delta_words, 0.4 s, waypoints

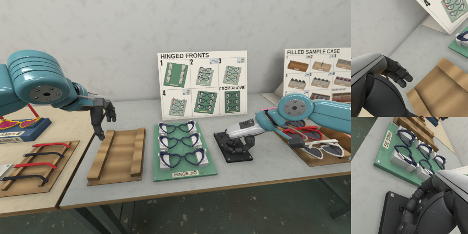R 199 379 310, 0 100 -1, -96 0 29, 0, tips 18 36 106, 20 53 108, 6 44 71. L -217 280 328, 0 100 -1, 3 -1 -100, 71, tips 15 -4 124, 21 -90 126, 4 -90 126. Base. Camera 393, 0 60 80, 100 0 0

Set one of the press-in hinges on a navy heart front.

R left 8 up 24 near 1 cw 9t500505498i501495497m500500496 L away 1 tipaway 0 open 1t500500500i500500500m500500500 B500500500
